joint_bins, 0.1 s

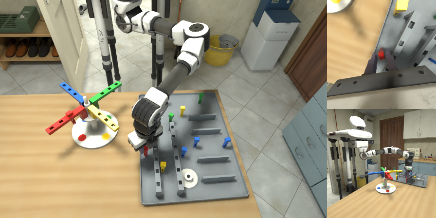R joints -50 100 97 90 77 84 -72, 784 45 72, -5 -2 -100, -55 84 1, 26. Torso joints 658. Base. Camera 1158 36 761, -62 11 -78, 10 99 5

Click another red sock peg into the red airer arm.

128 128 128 128 128 128 128 0 128 128 128 128
